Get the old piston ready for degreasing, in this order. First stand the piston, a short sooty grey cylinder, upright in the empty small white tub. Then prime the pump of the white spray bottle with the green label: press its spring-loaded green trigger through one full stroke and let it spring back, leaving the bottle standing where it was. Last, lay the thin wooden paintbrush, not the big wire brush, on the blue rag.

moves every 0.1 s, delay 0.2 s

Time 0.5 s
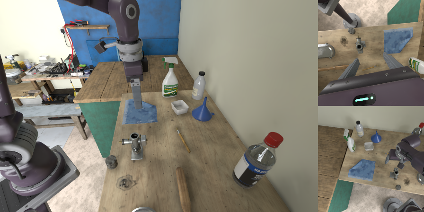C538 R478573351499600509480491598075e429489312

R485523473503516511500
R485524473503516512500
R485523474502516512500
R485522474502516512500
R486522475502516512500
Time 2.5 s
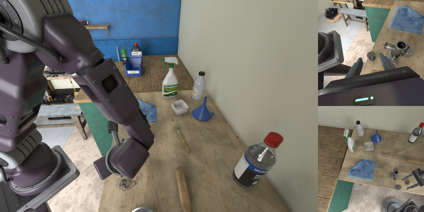C538 R457611317459577550577500564060e461504296

hold
R500500500
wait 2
R500501501
R497508504
R493517507
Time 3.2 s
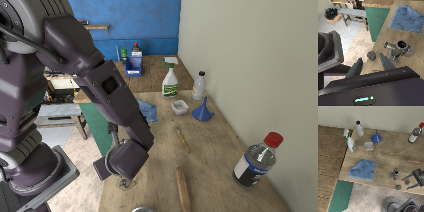C538 R457611317459577550577500564060e461504296

R490525511
R489528513
R489526513
R490521511
R492516508
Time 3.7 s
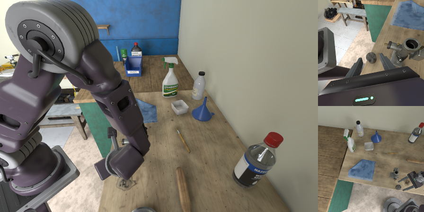C538 R453622322459576550577500564060e468510296

R495511506
R498506503
R499503501
R500501500
hold
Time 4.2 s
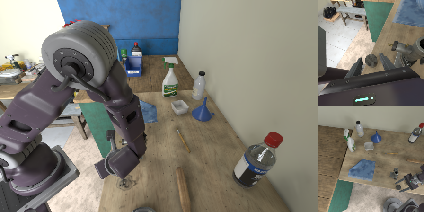C538 R450628326459577550577500564060e474516296

hold
R500500500500500500460
R500500500500500500460
R500500500500500500460
hold
R500500500500500500460
R500500500500500500490
